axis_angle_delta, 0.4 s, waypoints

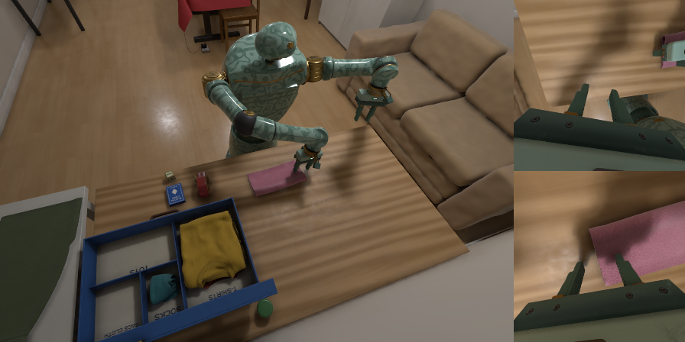R 534 57 784, 1 -13 -99, 4 -99 13, 57. L 479 324 980, 15 -8 -99, -34 -94 2, 38. Base. Camera 1031 -356 1677, -51 20 -84, 31 95 4

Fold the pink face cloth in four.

right position: 0.0 -0.1 -0.5
left position: 0.0 0.0 0.0
base: 0.0 0.0 0.0
